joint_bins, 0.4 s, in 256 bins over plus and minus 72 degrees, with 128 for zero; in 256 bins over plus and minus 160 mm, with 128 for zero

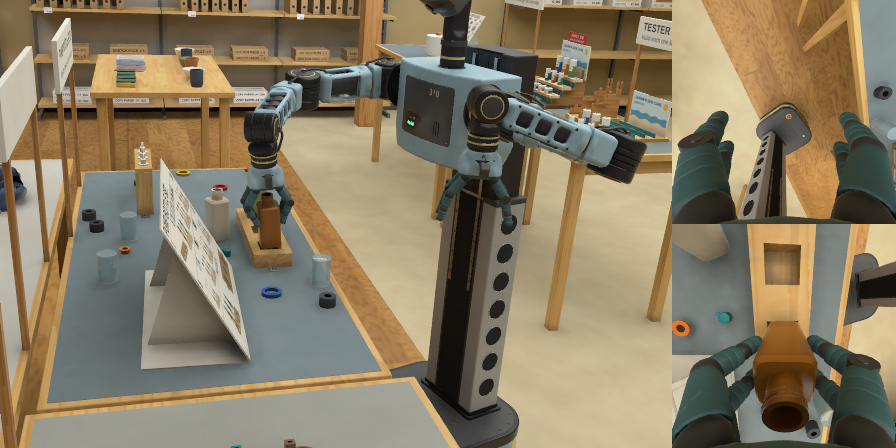R joints 89 4 -97 54 -84 91 65, 534 -24 108, -12 -7 -99, -96 26 10, 44, tips 19 -29 130, 19 31 131, -19 30 131, -19 -30 131. L joints 115 107 -94 131 -83 109 -11, 296 410 229, 0 0 -100, 80 -59 0, 112, tips 19 66 131, 19 -66 131, -19 -66 131, -19 66 131. Torso joints 682. Base. Camera 1271 1475 728, -49 -80 -35, -86 51 5

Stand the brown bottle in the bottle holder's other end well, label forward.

128 126 128 125 128 127 126 66 128 128 128 128 128 128 128 128 128 128 128 128 128 128 128 128 128 128 128 255 128 128 128 128 128 128 128 128 128 128 128 128 128 128 128 128
